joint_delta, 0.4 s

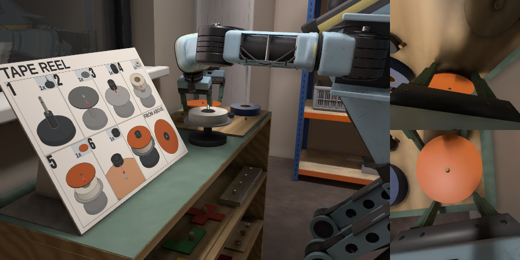R joints 112 39 -81 80 99 -79 124, 597 -191 24, -3 35 -94, 100 8 -1, 82. L joints 125 8 -102 70 -74 62 -28, 587 -54 25, 2 -34 -94, 100 7 0, 82. Torso joints 329. Base. Camera 100 1162 339, 36 -89 -29, -93 -38 1

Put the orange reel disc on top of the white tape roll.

R500500500499500500499471 L500500500500500499500471 B500500500
